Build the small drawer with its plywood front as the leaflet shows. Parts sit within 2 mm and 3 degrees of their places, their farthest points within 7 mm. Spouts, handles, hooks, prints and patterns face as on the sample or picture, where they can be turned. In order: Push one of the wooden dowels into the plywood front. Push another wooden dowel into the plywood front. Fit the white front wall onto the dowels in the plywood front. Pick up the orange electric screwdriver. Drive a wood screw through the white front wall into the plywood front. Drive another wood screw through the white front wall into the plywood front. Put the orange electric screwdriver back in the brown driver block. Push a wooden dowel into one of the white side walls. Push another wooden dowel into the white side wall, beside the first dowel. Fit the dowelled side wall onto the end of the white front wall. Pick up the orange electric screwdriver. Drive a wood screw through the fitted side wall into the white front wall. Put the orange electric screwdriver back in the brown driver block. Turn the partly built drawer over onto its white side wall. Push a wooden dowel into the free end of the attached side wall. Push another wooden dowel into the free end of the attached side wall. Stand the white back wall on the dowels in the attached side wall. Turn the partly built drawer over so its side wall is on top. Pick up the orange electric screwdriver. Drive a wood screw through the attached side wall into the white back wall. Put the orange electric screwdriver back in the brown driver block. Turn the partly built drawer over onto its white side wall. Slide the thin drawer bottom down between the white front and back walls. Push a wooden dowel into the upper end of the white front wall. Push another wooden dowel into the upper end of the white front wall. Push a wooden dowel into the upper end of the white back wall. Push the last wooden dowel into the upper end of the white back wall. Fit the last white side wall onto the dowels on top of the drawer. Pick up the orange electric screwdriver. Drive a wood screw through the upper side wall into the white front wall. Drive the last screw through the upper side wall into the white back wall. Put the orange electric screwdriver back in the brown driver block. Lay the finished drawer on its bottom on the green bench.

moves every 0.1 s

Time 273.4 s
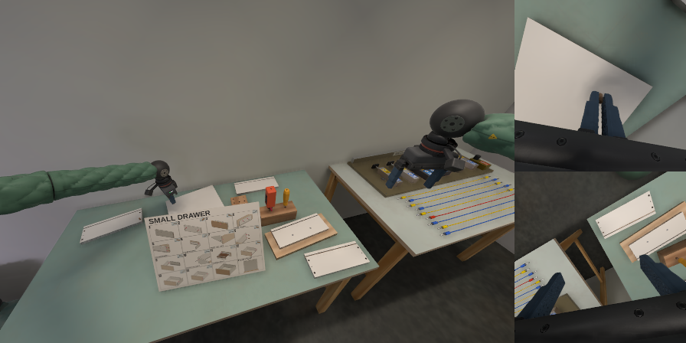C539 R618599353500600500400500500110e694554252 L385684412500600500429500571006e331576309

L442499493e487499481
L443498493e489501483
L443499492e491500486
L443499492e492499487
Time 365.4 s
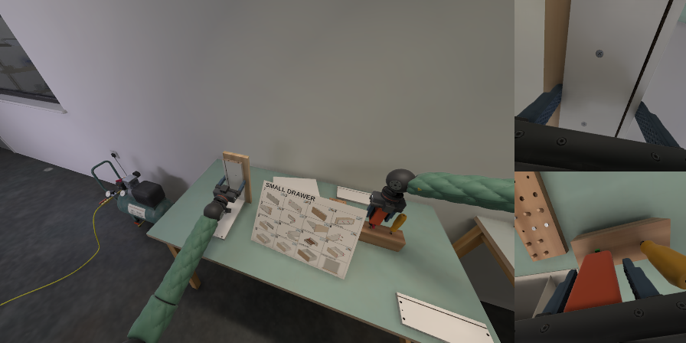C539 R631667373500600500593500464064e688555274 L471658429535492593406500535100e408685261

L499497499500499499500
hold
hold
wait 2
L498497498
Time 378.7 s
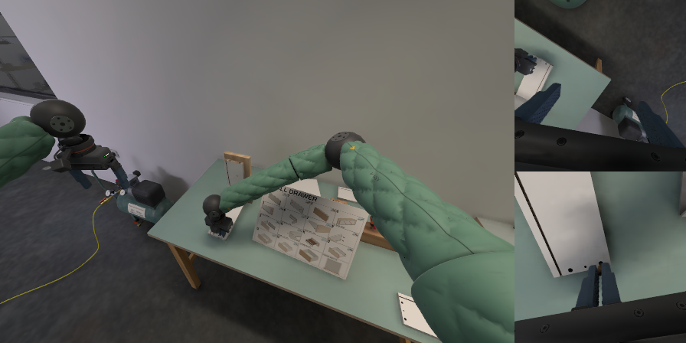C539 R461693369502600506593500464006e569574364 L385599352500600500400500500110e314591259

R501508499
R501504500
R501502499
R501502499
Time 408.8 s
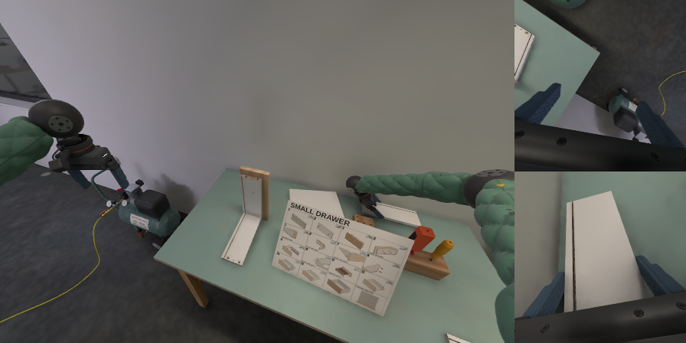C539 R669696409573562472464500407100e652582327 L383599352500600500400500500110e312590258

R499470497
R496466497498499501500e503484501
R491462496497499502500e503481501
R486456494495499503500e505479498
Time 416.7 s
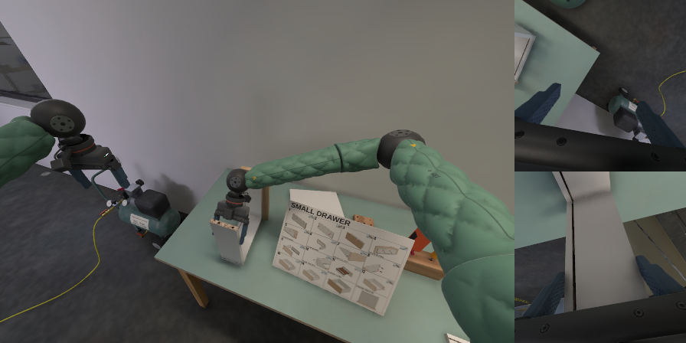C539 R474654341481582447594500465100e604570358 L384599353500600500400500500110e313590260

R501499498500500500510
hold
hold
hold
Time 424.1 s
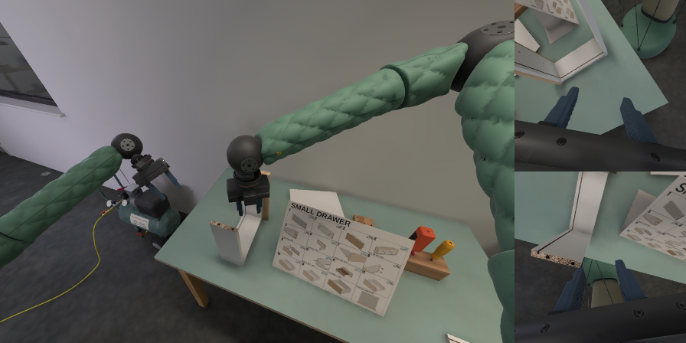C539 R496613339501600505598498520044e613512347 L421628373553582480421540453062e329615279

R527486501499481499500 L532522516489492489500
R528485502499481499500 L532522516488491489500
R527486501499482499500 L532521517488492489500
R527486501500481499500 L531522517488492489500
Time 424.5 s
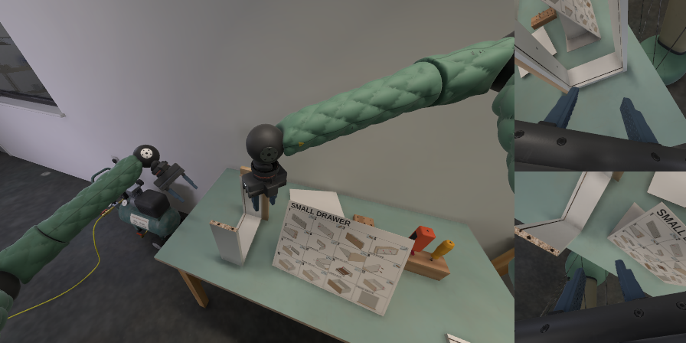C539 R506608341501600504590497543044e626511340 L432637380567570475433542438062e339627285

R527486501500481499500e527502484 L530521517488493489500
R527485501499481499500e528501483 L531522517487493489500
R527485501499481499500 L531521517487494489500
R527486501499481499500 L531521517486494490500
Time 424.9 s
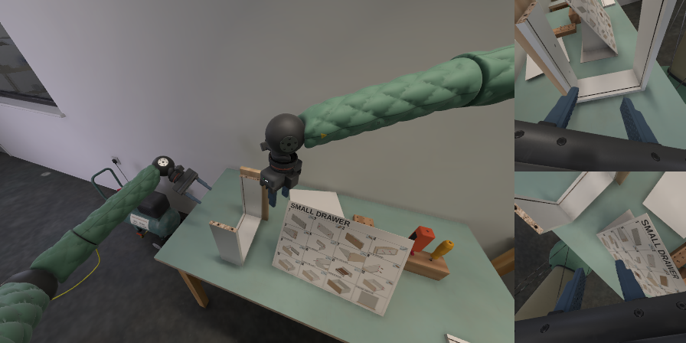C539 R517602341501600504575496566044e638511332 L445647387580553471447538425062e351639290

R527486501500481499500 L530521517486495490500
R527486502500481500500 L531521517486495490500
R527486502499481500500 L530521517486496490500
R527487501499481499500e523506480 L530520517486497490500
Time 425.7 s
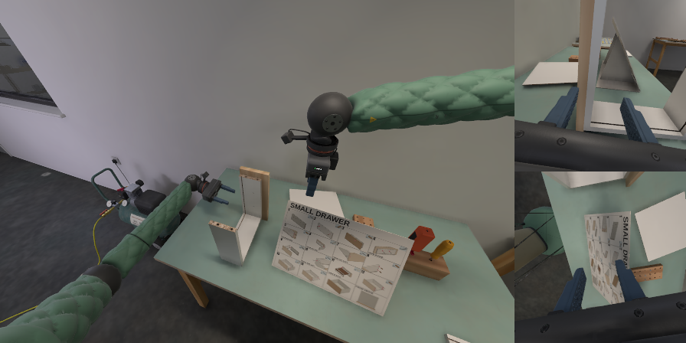C539 R540592344501600503524497597044e660516312 L470666404593510466464513408062e381655302

R527493501500481500500e520514480 L518513510491499494500
R527494501500481500500e520513479 L511507507494499496500
R527496501500481499500 L505502503497500498500
R526497501499481499500
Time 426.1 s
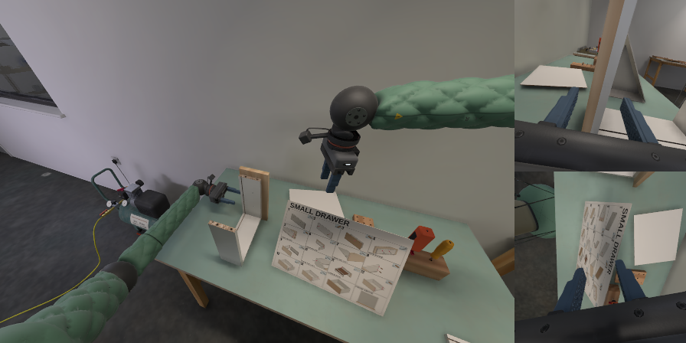C539 R551590345500600503496497600044e669521302 L476670407594500466466506406062e389657305

R526498501499481499500
R527500502500481499500 L498499499
R527501502500481499500e516513480
R528502502500481500500e514513479
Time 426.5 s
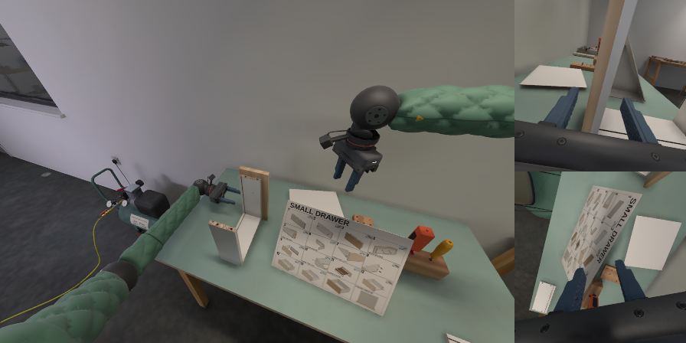C539 R563590346500600502469498595044e677527292 L476670407594500465465506406062e389657305

R528502502499481499500
R527503502499481499500
R526503502500481500500
R527504501500481500500
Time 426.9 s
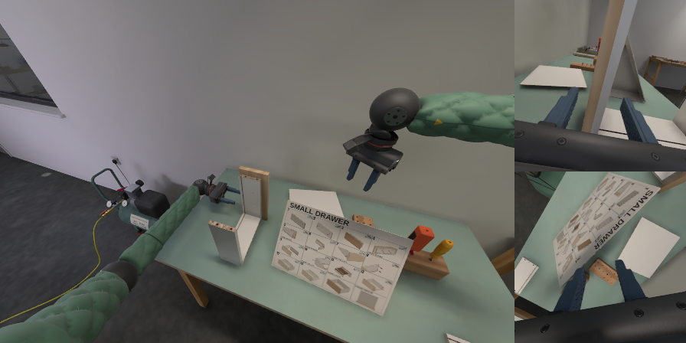C539 R574592347500600501446499584044e683534281 L475670408594500465465506406062e389657305

R528504501500481499500
R528504501500481499500e507509483
R527503502500481499500
R527503502500481500500
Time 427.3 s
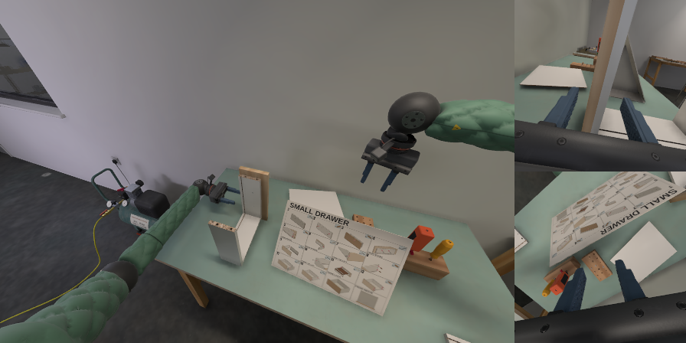C539 R586594348500600501425499566044e688539271 L475670408594500465465506406062e388657305

R527504501499481500500
R528504501500481499500
R528503502500481499500
R527503502500481500500
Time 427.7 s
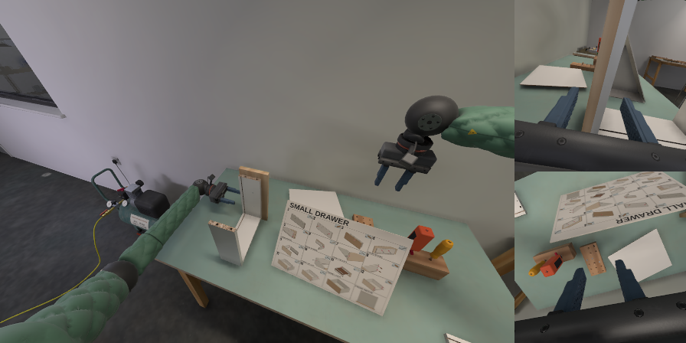C539 R600597350500600501408500540044e691545262 L475670408594500465465506406062e388657305

R527503502500481500500
R527503501500482500500
R526503501500482499500
R523503501500484499500
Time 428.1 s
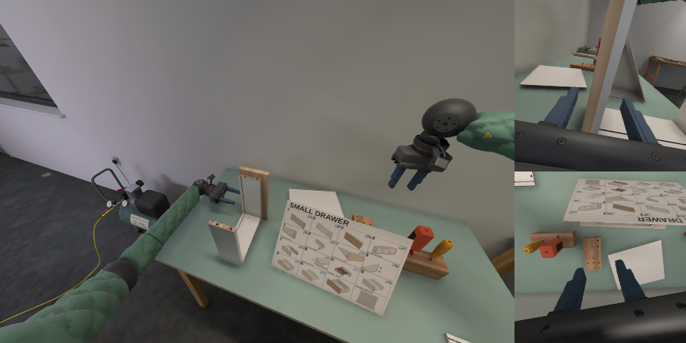C539 R612599351500600500401499513044e693549254 L475670408594500465465506406062e388657305

R517502501500488500500
R511500500500492500500
R505499500
R501499499500498499500
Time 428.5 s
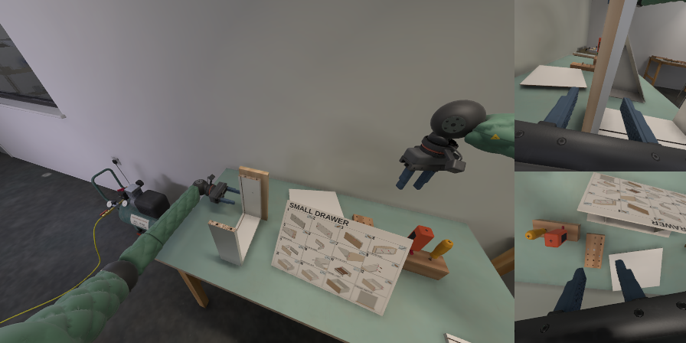C539 R617600352499600500400499500044e694551250 L475670408594500465465506406062e388657306

hold
R498498499500500500500
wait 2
R499498498
hold
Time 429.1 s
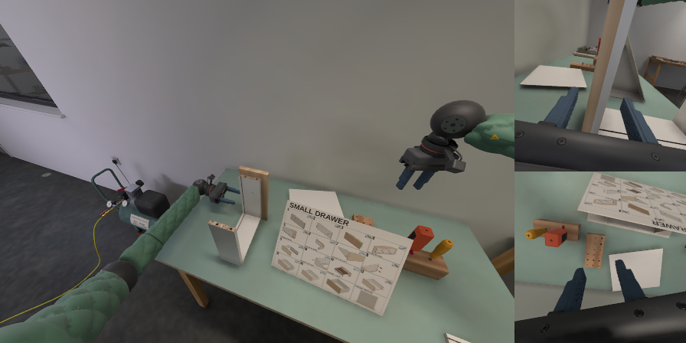C539 R617600352500600500400500500044e694551251 L475670408594500465465506406062e388657305

R498498498 L498499499
R497498498 L497499499
hold
hold
hold
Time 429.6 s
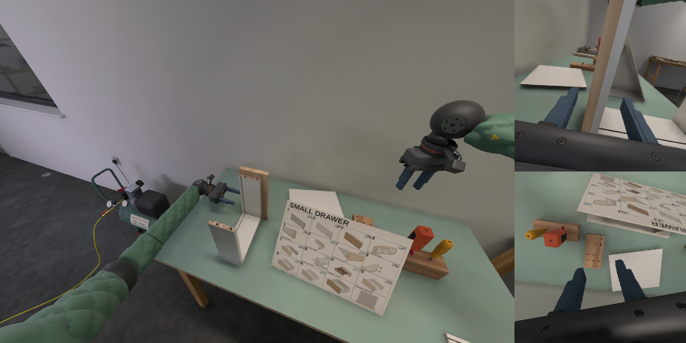C539 R617600351500600500400500500044e694551251 L475671408594500465465506406062e388657305

L506498497
L514498494
L521498491
L524499489
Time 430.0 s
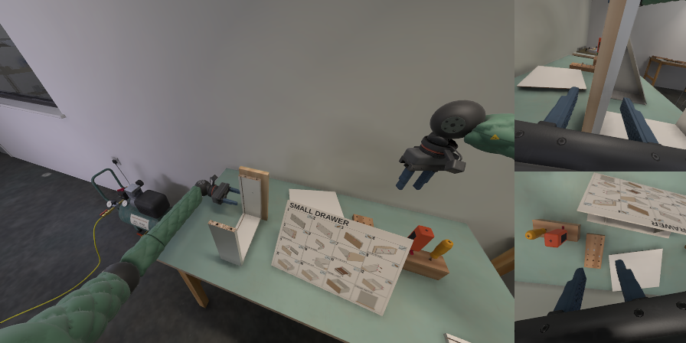C539 R617600351500600500400500500044e694551251 L479670407594500465465506406062e390659305

L525499489
R498498499 L525499489
L526499489
L524499490
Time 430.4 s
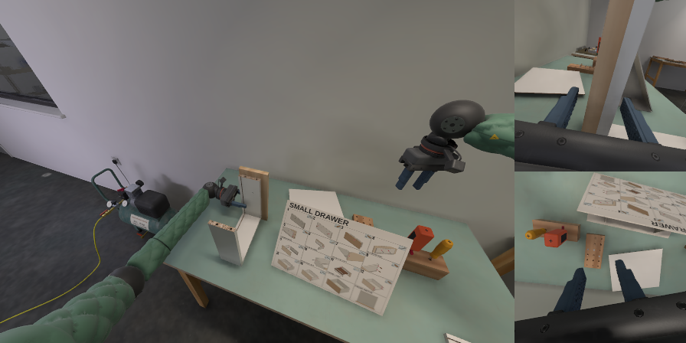C539 R617600352500600500400500500044e694551251 L490671402594500465465506406062e394662303

L520498492
L514498493
hold
L501499498
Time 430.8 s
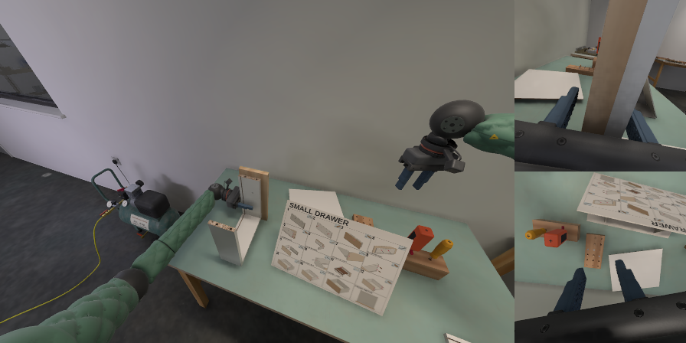C539 R617600352500600500400500500044e693551251 L498670399594500465465506406062e396663302

hold
L499499499500500499460
L499498499500500499460
L499498499500500500460
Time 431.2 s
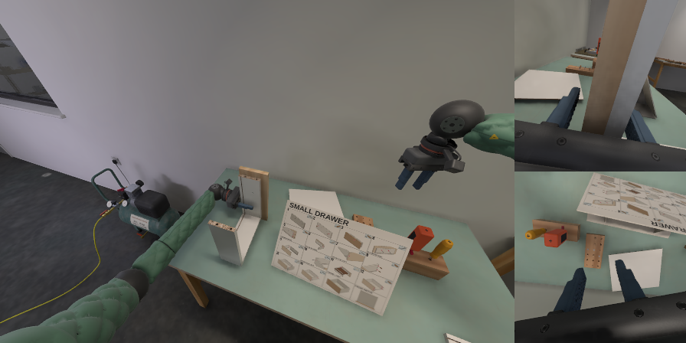C539 R617599352500600500400500500044e694551251 L498671399594500465465506406058e396664302

L499498499500500500460
L499498499500500500467
hold
hold
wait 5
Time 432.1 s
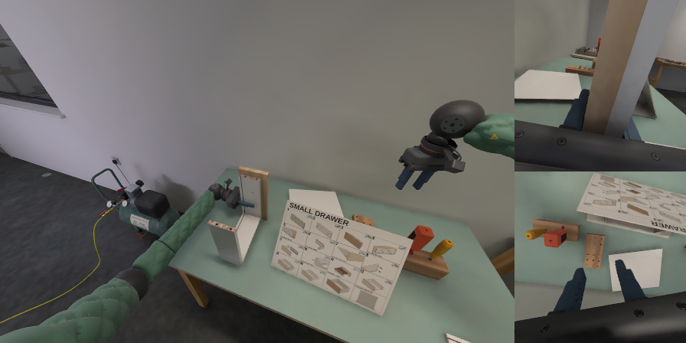C539 R617599352500600500400500500044e693551251 L498670399594500465465506406033e396663302

hold
hold
hold
hold
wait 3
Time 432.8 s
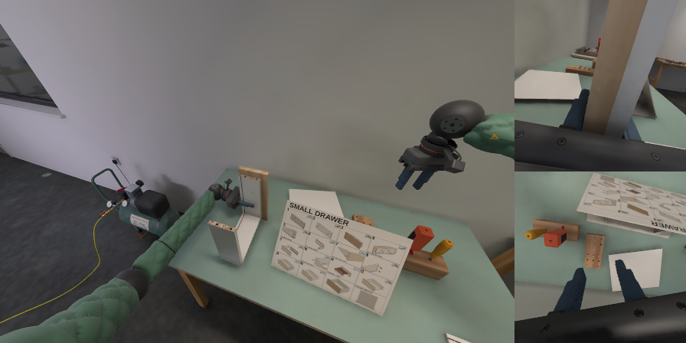C539 R617600351500600500400500500044e693551251 L498670399594500465465506406033e396664302

hold
hold
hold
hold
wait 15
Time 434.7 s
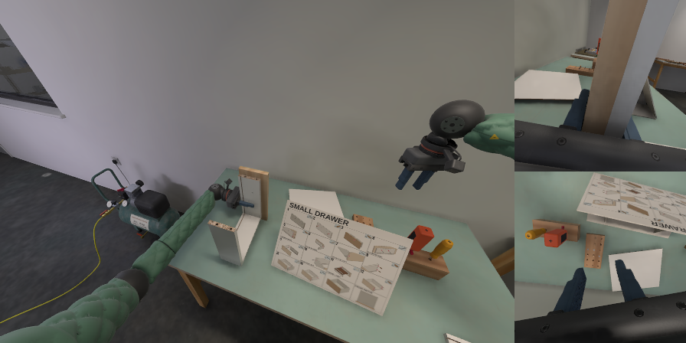C539 R617600351500600500400500500044e693551251 L498670399594500465465506406033e396664302

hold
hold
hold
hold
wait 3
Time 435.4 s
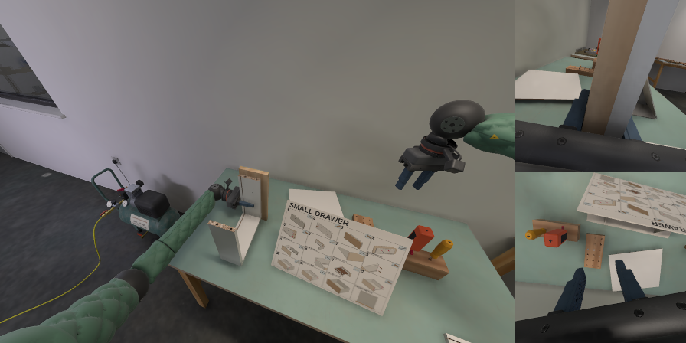C539 R617600351500600500400500500044e693551251 L498670399594500465465506406033e396664302

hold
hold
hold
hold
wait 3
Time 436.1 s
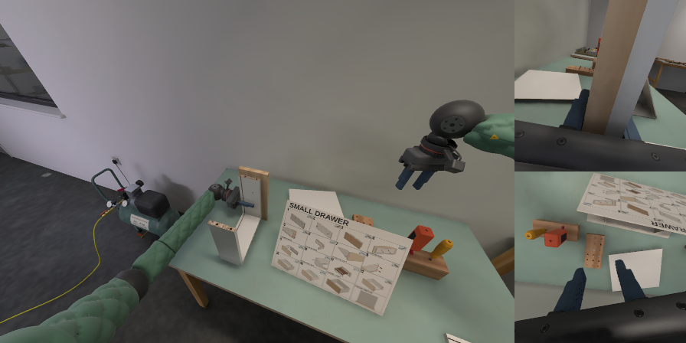C539 R617600351500600500400500500044e693551251 L498670399594500465465506406033e396664302

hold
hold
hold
L498492496503500499500
L497484493507500498500
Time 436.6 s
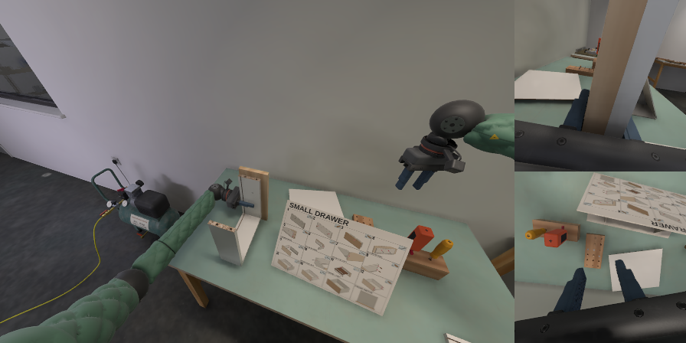C539 R617600351500600500400500500044e693551251 L498670399594500465466507406033e396664301

L495472489512500496500e493497499
L494464487515500494500
L494459486518500493500
R499498498 L495460486518500494500
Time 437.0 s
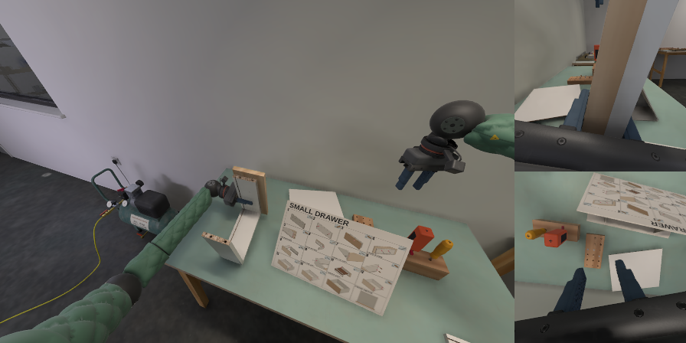C539 R617600351500600500400500500044e694551251 L496658394594500466467527410033e392664298

L495459488518500493500
L495462489517501493500
L496463490517501493500
L496464490516500494500
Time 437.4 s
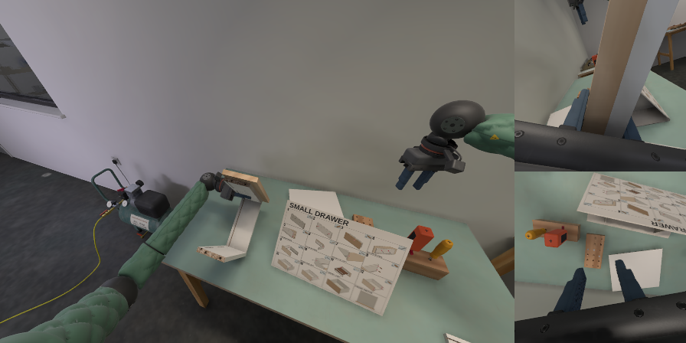C539 R617600351500600500400500500044e694551251 L495645390594500465470552420033e390664296

L496466491515500494500
L496469491514500493500
L496476492513500493500
L497481492513500494500
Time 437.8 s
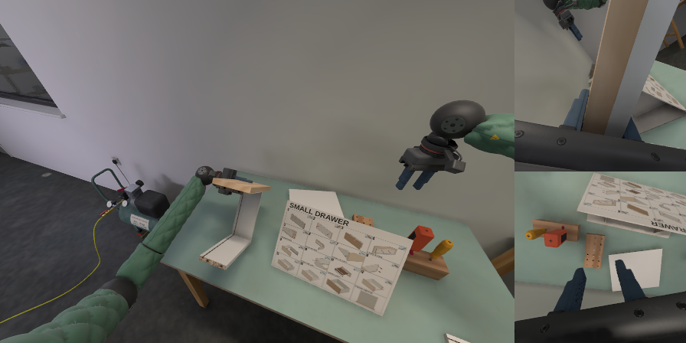C539 R617600351500600500400500500044e694551250 L493632386594500465478577440033e390665295

L497486494511500495500
L498489495510500496500
L497492495508500496500
L497493495508500496500
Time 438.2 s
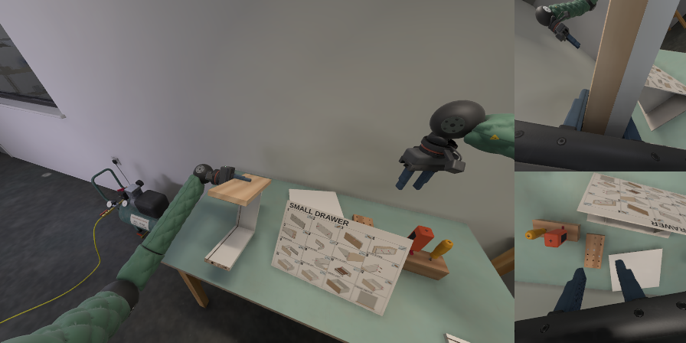C539 R617600351500600500400500500044e694551250 L493628385594501466483589457033e391666294

L498495495507501496500
L499495495508501496500
L498496495509500496500
L497496494512499495500
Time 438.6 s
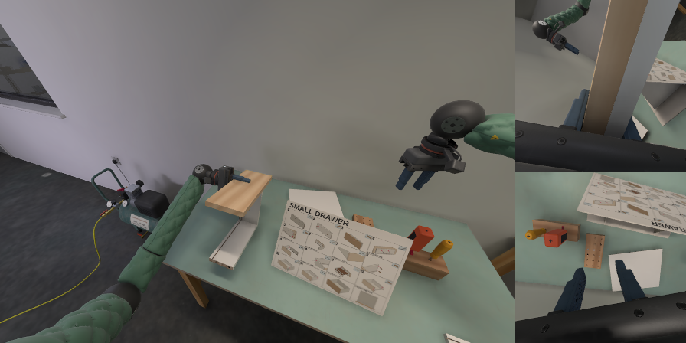C539 R617600351500600500400500500044e694551250 L492628383594501465488594470033e393668292

L496497493514500494500
L497496492514500494500
L497496492514500494500
L496496492513500494500
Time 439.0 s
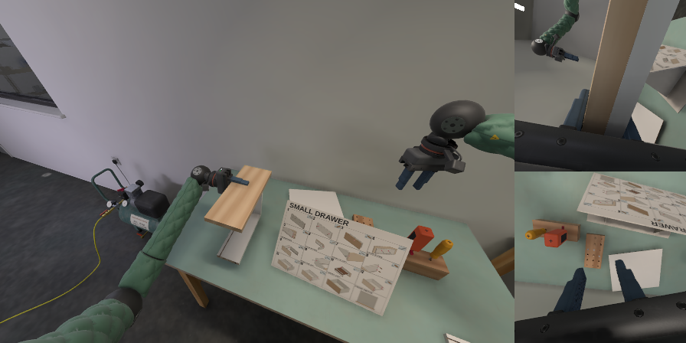C539 R617600351500600500400500500044e694551251 L491628381594501466497600496033e395670289

L497496493511501494500
L498495494509500495500
L497492494509500496500
L496489493510500496500
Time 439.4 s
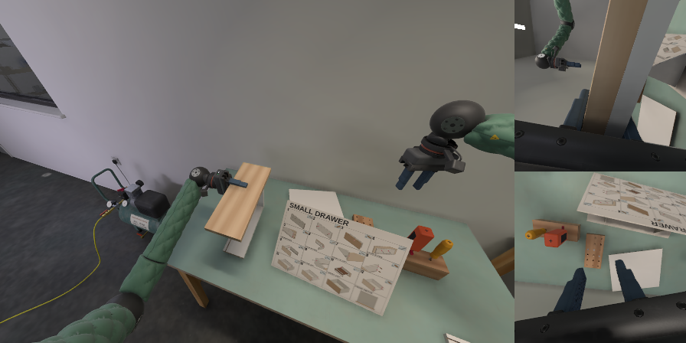C539 R617600351500600500400500500044e694551251 L490627378594501465504599513033e396672287

L496485491513500495500
L496484489515500493500
L496485489515501493500
L496487490513501494500
